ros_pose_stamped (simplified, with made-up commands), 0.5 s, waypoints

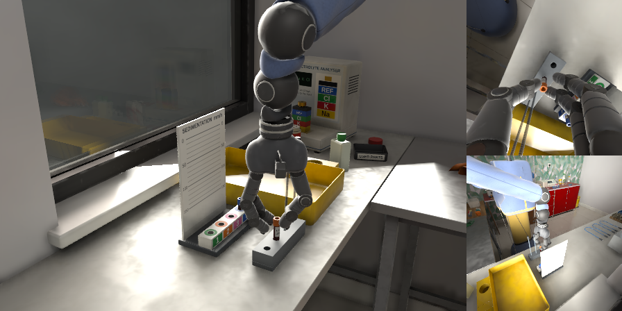R 698 -33 83, 0 -7 -100, 87 49 -3, 12, tips 0 -16 177, 15 25 178, -15 12 178. Camera 357 650 500, 51 -79 -35, -84 -54 -1
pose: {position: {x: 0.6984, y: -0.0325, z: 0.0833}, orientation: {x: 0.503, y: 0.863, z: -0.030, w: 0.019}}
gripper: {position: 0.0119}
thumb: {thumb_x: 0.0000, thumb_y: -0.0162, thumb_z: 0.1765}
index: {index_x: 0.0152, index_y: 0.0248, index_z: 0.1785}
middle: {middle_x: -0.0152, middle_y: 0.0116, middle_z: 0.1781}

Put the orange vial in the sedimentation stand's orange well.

pose: {position: {x: 0.7006, y: -0.0291, z: 0.1207}, orientation: {x: 0.492, y: 0.870, z: -0.030, w: 0.018}}
gripper: {position: 0.0000}
thumb: {thumb_x: 0.0000, thumb_y: -0.0104, thumb_z: 0.1746}
index: {index_x: 0.0152, index_y: 0.0255, index_z: 0.1785}
middle: {middle_x: -0.0152, middle_y: 0.0043, middle_z: 0.1751}
